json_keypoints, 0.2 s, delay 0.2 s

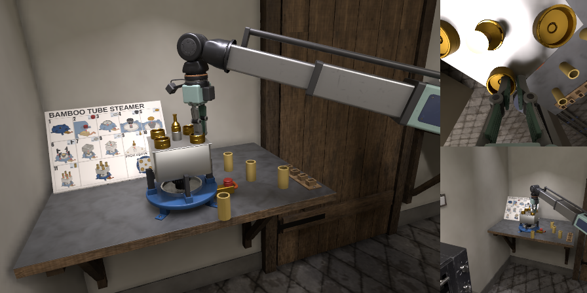R 703 -466 226, -1 -2 -100, -74 -68 2, 10. Base. Camera 891 293 430, -29 -90 -31, -95 32 -5
{"arm": {"points": [704.7, -463.4, 346.1, 714.3, -455.5, 225.8, 692.2, -475.9, 226.4]}, "base": [0.0, 0.0, 0.000]}

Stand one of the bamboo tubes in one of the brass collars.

{"arm": {"points": [704.6, -463.4, 351.4, 718.6, -451.5, 231.0, 688.0, -479.6, 231.8]}, "base": [-0.1, 0.0, 0.000]}
